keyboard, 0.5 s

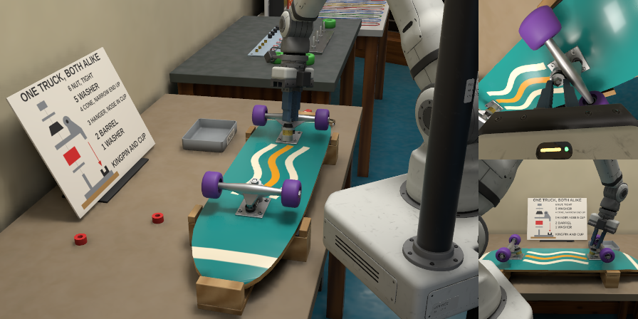R 113 532 1374, -8 97 -25, 71 23 67, 18. Base. Camera 1489, -1 43 90, 100 3 0

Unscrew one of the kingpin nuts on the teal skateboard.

> a1 r9 s2 k2 e31 l8
